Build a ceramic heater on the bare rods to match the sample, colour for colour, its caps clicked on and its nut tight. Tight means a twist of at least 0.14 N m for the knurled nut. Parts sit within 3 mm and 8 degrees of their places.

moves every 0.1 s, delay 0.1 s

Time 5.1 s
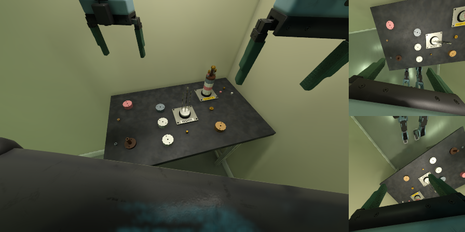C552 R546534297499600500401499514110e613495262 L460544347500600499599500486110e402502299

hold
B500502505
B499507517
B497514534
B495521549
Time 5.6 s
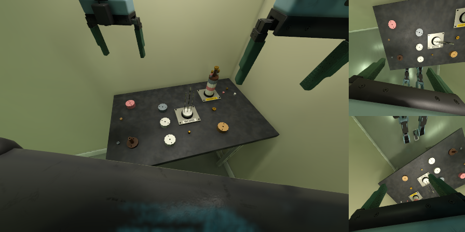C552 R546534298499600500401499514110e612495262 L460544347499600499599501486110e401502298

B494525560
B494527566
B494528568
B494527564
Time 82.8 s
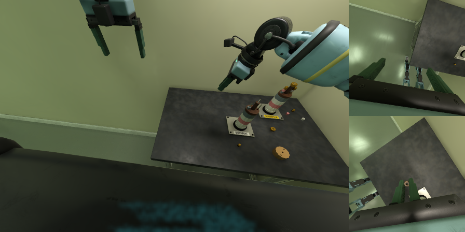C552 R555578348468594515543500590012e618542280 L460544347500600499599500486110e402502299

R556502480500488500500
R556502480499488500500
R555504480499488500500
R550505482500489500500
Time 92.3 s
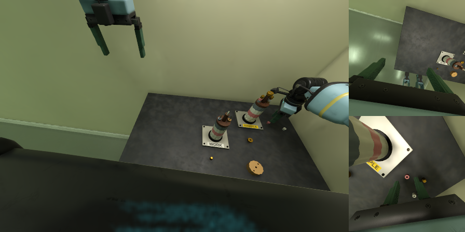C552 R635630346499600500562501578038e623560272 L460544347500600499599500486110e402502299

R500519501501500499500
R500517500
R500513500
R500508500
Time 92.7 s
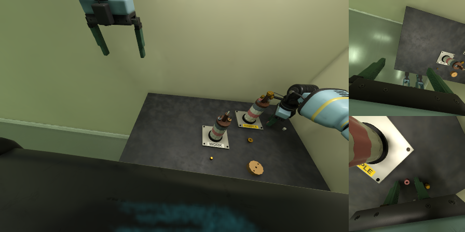C552 R635637347500600501562500578038e622563273 L460544347500600499599500486110e402502299

R500503500
hold
R500499500500500500462
R500500500
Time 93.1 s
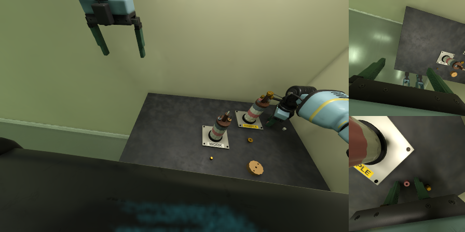C552 R635638347500600501562499578034e621563273 L460544347500600499599500486110e402502299

hold
hold
hold
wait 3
R500494500
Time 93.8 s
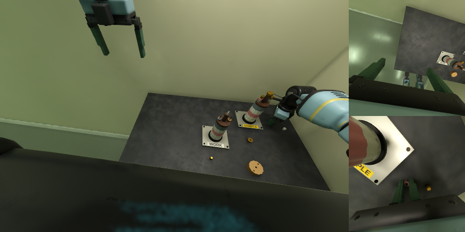C552 R635638347500600501562499578012e621563273 L460544347500600499599500486110e402502299

R499486500
R499473500500499500500
R497461499500498500500e510479494
R495451499500496501500e511474493
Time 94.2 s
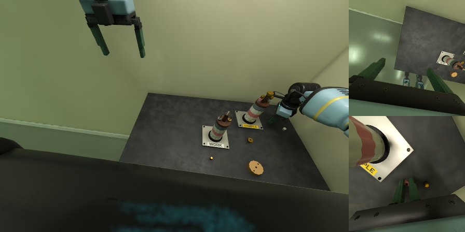C552 R635629347500600501562499579012e625558271 L460544347500600499599500486110e402502298

R493446498499494501500
R491445497499493500500
R490443498500493500500
R485446495500493500500
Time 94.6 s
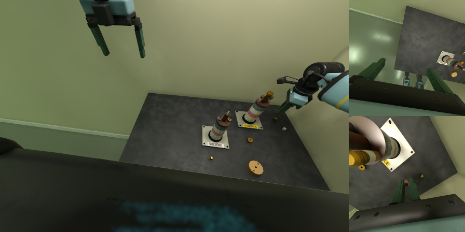C552 R632609346500600501555499583012e628550268 L460544347500600499599500486110e402502299

R478450494499492500500
R469456491499492500500
R460464489500492500500
R453474487500492500500
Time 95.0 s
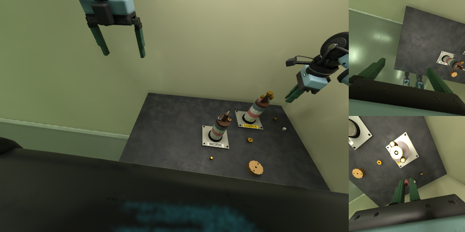C552 R620585343500600501544499590012e630540266 L460544347500600499599500486110e402502299

R448483486499492501500
R446491486499492501500
R445496486499493501500e495496507
R444499485500493501500
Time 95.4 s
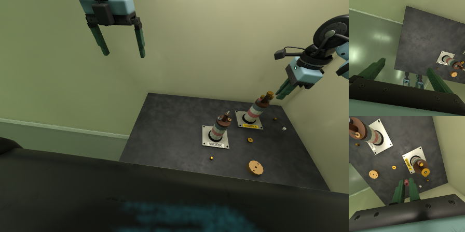C552 R598578336500600501533499594012e629538268 L460544347500600499599500486110e402502299

R444501485500493500500
R444502485500493500500
R446504485499493501500
R452505487499494501500
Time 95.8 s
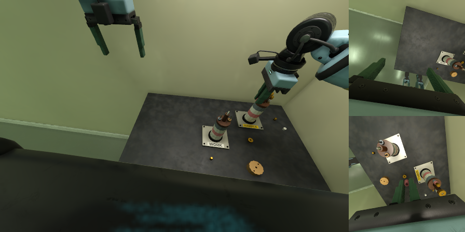C552 R574578330500600501523499597012e623538274 L460543347500600499599500486110e402502298

R458506489500495500500
R471506492500496500500
R483505495
R493503498500499501500
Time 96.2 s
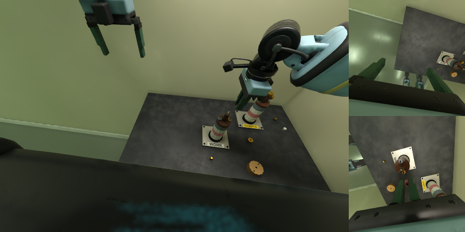C552 R558581325500600500516500599012e618539279 L460544347500600499599500486110e402502298

R498501499
hold
hold
R497500500
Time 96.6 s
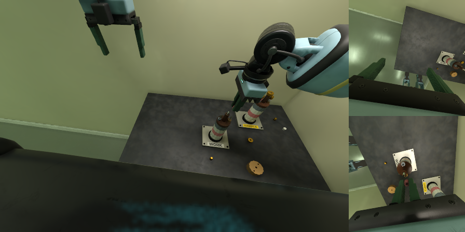C552 R557581325500600500515500599012e618539279 L460544347500600499599500486110e402502298

R492500500
R485501500
R480502501e487496510
R482508501
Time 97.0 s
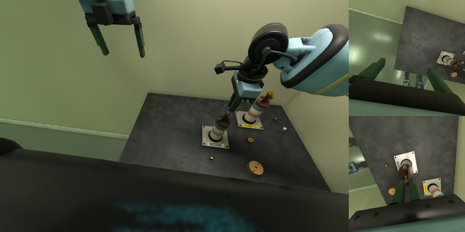C552 R552582325500600500515500599012e616539281 L460544347500600499599500486110e402502298

R488514500
R495519499
R499516500
R501512500
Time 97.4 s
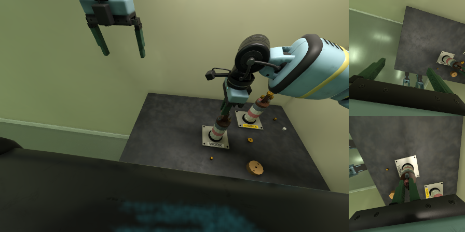C552 R548589325500600500515500599012e613542284 L460544347500600499599500486110e402502299

R500509500
R500508500
R500507500
hold
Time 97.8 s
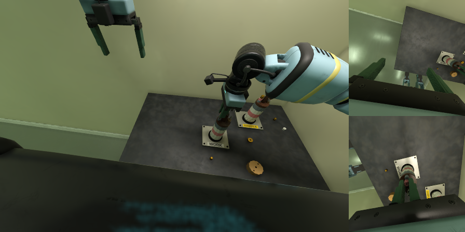C552 R548592325500600500515500599012e613544284 L460544347500600499599500486110e402502299

hold
hold
R500504500
R500508500
R500509500
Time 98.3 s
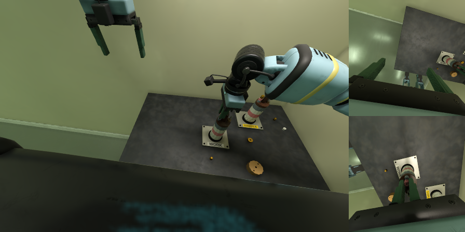C552 R548594325500600500515500599012e613545284 L460544347500600499599500486110e402502299

R500508500500500500510
R500506500
hold
hold
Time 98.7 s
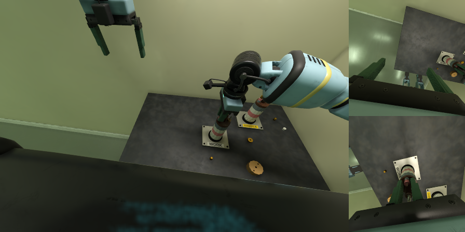C552 R548597325500600500515500599022e613546284 L460544347500600499599500486110e402502299

hold
hold
R500494500
R500485500
R500474500
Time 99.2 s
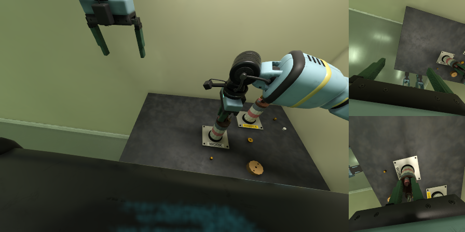C552 R548596325500600500515500599022e613546284 L460544347500600499599500486110e402502299

R501467500500500500516
R509470501
R519480502
R534491504
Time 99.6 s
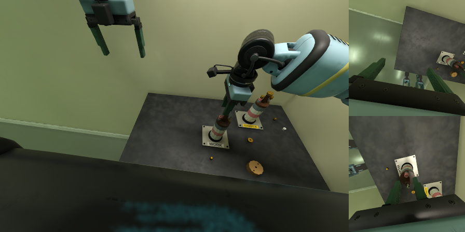C552 R551582326500600501515499599038e615539282 L460544347500600499599500486110e402502299

R547499505
R554506506
R555512506e524504474
R555517505
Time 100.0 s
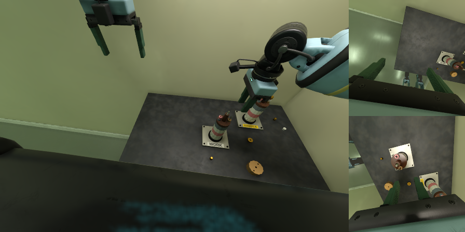C552 R568582328500600501515499599038e623540275 L460544347500600499599500486110e402502299

R554519506
R554522506
R553523505
R552524505500500500500
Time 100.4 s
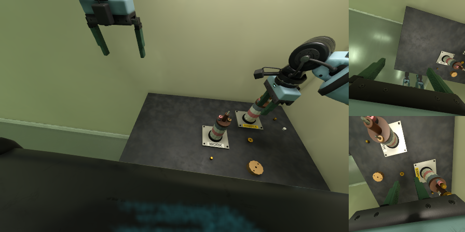C552 R595592330500600501515500599038e633545262 L460544347500600499599500486110e402502299

R552525506
R552525506
R551525506
R551525505
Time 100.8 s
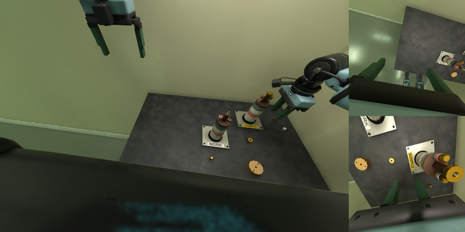C552 R618602333499600500515500599038e635549257 L460544347500600499599500486110e402502299

R552525506e500504500
R552525506
R550526506
R541529505
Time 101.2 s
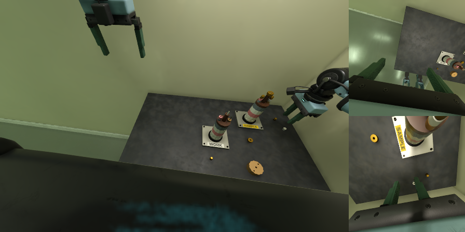C552 R640613335499600500515500599038e634551259 L460544347500600499599500486110e402502298

R531531504
R516525503
R505517502
R500509501
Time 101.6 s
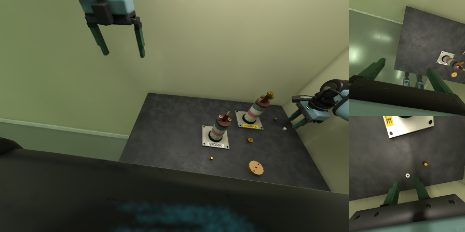C552 R652625336499600500515500599038e631556263 L460544347500600499599500486110e402502298

hold
hold
hold
R500507501500499500500
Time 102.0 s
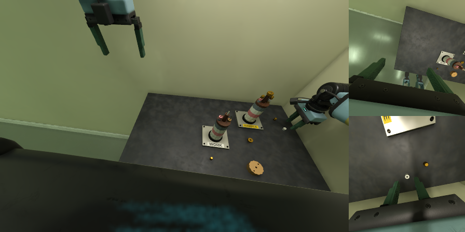C552 R652626336500600501515499599038e631557263 L460544347500600499599500486110e402502298

R500514501
R500519500
R501520500
R500518500
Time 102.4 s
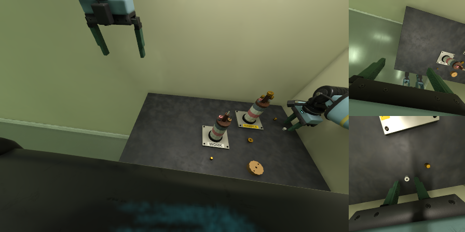C552 R652633336500600500515500599038e629560265 L460544347500600499599500486110e402502298

R500514500
R500507500
hold
hold
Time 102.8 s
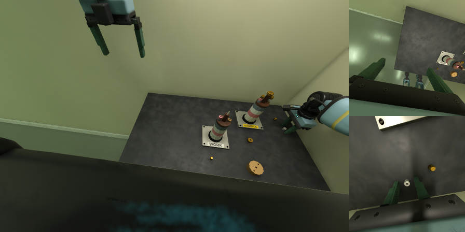C552 R652638336500600500515500599038e628562266 L460544347500600499599500486110e402502298

R500500500500500500462
hold
hold
hold
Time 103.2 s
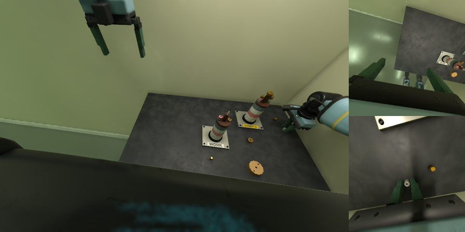C552 R652638336500600501515500599013e628562266 L460544347500600499599500486110e402502298

hold
hold
R500500501
hold
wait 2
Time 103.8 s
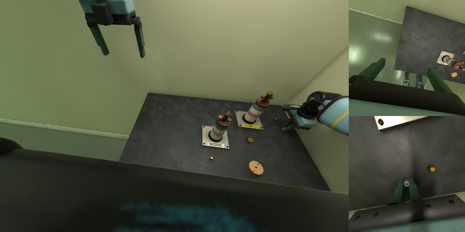C552 R652638336500600500515500599012e627562266 L460544347500600499599500486110e402502298

R500494499
R498486499
R493474499
R486465497
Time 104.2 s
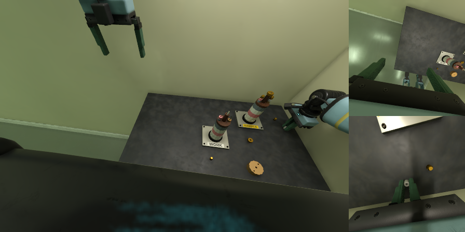C552 R651634336500600501515499599012e629560265 L460544347500600499599500486110e402502298

R475459496
R466458494
R462458494
R460459494
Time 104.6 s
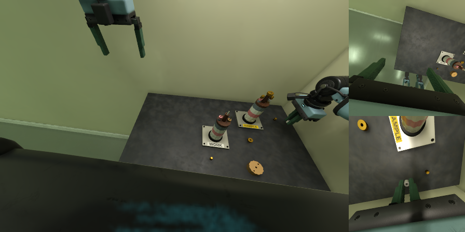C552 R637613334500600501515499599012e635551256 L460544347500600499599500486110e402502298

R459460493
R458462493e501485499
R455464493e499485502
R453467493
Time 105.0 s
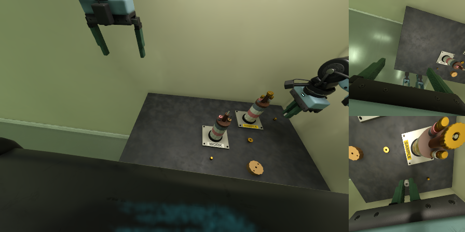C552 R619597331500600501515499599012e636545256 L460544347500600499599500486110e402502299

R450473492
R449476492
R447480492
R445483491
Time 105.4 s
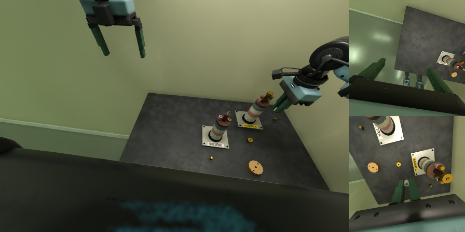C552 R597586328500600501515499599012e634542260 L460544347500600499599500486110e402502299

R445488491
R445492491e485493522
R450495492
R456497493
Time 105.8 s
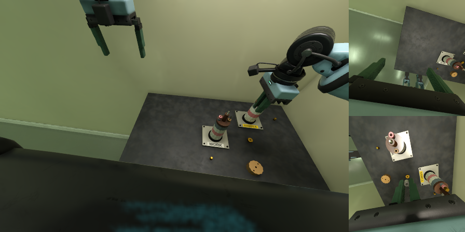C552 R576582324500600501515499599012e629540267 L460544347500600499599500486110e402502299

R469498495500501500500
R481499497
R491500499500500501500
hold
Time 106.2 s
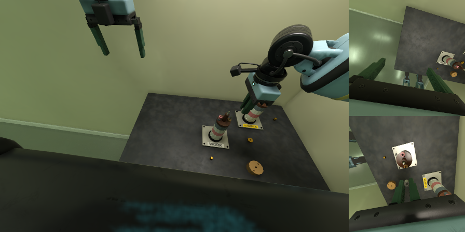C552 R564582322500600500515500599012e623539274 L460544347500600499599500486110e402502299

hold
hold
R496500501
R492501502
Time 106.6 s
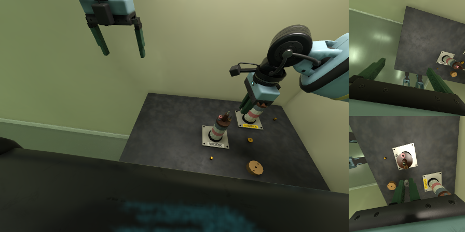C552 R563582323499600500515500599012e623540275 L460544347500600499599500486110e402502299

R487505504
R485511504
R490516503
R497519501
